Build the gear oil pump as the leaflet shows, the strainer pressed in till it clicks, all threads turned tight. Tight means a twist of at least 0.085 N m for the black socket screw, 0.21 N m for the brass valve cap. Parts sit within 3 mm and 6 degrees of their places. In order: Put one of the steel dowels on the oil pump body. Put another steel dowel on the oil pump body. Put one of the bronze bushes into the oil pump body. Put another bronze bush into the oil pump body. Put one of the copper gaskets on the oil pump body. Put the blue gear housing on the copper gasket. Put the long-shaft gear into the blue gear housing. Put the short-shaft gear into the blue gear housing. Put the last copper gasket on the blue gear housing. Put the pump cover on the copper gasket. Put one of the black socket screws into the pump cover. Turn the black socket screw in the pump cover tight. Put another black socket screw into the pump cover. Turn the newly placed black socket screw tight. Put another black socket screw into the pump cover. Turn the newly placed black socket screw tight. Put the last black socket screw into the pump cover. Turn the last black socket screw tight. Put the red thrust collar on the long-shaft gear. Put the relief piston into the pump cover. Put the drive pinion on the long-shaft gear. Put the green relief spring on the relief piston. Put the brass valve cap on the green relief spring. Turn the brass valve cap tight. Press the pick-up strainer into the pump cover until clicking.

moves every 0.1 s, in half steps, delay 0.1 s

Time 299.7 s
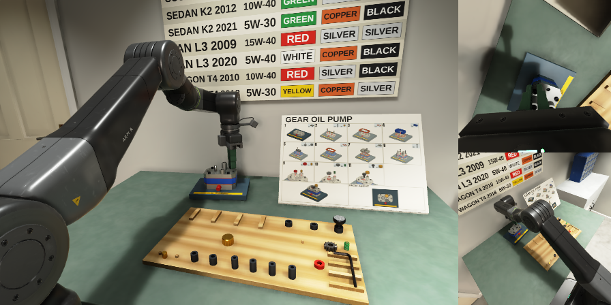C516 R502585480500600500520500402009e463497401

R499498490498620500500
R499498490498620500500
R499498492500594500500
R499498494500546500500
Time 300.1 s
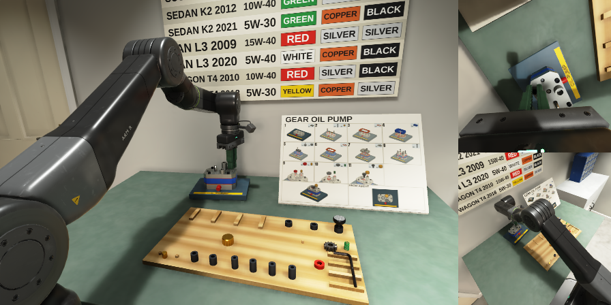C516 R502585479500600500438500422009e463495401

R500498496
hold
hold
R502498496500500498510
R502498496500500498506
